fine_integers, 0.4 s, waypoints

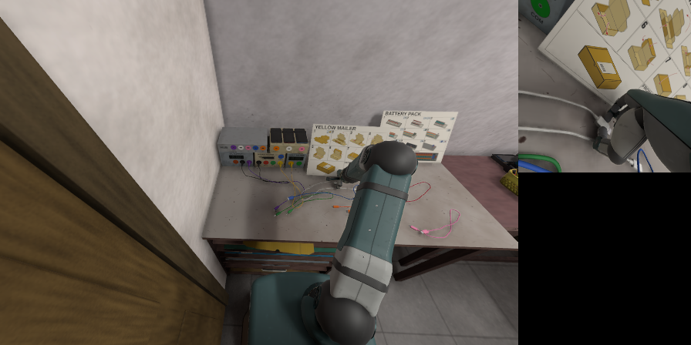R 640 -237 -1, -2 -9 -100, 96 -28 0, 3, tips 18 35 106, 18 63 108, 7 45 63. Base. Camera 19 176 757, 68 3 -74, 4 -100 0
63983,-23738,-113,24694,18459,-1076,324,1780,3535,10617,1778,6251,10763,652,4468,6316,0,0,0

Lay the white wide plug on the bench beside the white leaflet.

63978,-23753,-138,24699,18428,-1118,1298,1770,2716,10725,1778,6965,10766,652,4368,6716,38,0,-12
